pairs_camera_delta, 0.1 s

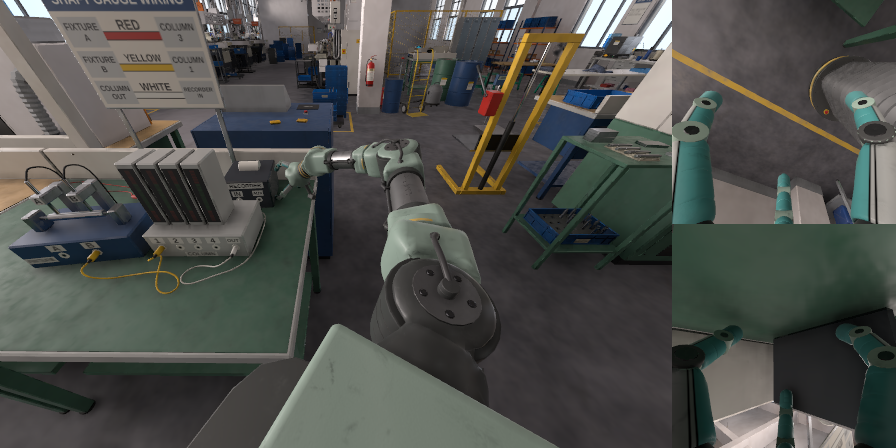R -196 -158 879, -60 16 79, -80 -3 -60, 113, tips 0 -60 147, 59 38 145, -53 35 146. L -504 357 33, 0 77 64, 50 -56 66, 142, tips 0 82 147, 71 -41 147, -71 -41 147. Base. Head -60 40. Camera 492, 0 -76 -65

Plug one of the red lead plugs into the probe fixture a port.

R: position x=-12 y=-5 z=-3 rotation rx=-0.5 ry=-0.4 rz=+2.7 grip=+4 thumb thumb_x=+0 thumb_y=+0 thumb_z=+0 index index_x=-7 index_y=+22 index_z=-4 middle middle_x=+1 middle_y=-3 middle_z=+0 | L: position x=-1 y=+1 z=+0 | base forward=+0 left=+0 turn_left=+0.0
